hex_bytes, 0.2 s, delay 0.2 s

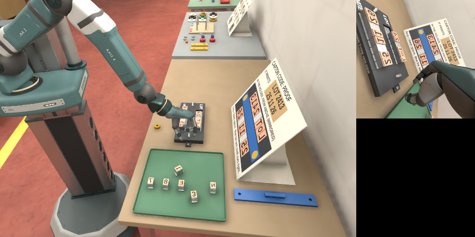R 7 606 634, 18 93 -32, 97 -10 24, 19, tips 15 23 124, 16 70 125, 6 44 74. Base. Camera 671, -3 63 77, 100 5 0

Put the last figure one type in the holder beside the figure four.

6876B78EB82866674BCC9800800800800800800800800800800800800
